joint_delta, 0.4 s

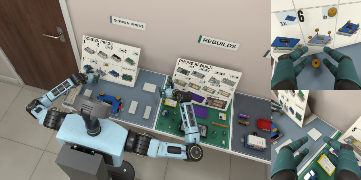R joints 21 72 -11 112 -85 58 -113, 528 -274 169, 54 54 -64, 71 -71 0, 38, tips 19 -27 131, 19 27 131, -19 27 131, -19 -28 131. L joints 21 52 -27 116 -141 61 -64, 564 236 59, 70 -19 -69, -26 -97 1, 38, tips 19 27 131, 19 -27 131, -19 -27 131, -19 27 131. Torso joints 673. Base. Camera -315 -275 1399, 53 12 -84, 27 -96 3

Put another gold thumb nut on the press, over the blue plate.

R500500500500500500500501t500500500i500500500m500500500r500499500 L475488483481461469508501t500500500i500500500m500500500r500500500 B500500500
